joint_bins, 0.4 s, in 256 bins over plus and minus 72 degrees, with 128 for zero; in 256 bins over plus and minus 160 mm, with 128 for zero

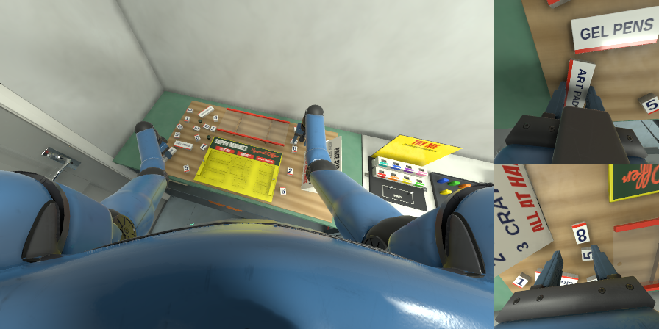R joints 7 36 53 0 -89 8, 635 -283 885, 0 0 -100, 26 97 0, 54. L joints 29 33 51 0 -84 -60, 552 478 847, 0 0 -100, -52 -86 0, 39. Torso joints 762. Base. Camera 93 2 1667, 44 1 -90, 3 -100 0

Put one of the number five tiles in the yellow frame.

124 126 133 125 137 137 146 126 122 147 128 114 138 82 128 128 128 128
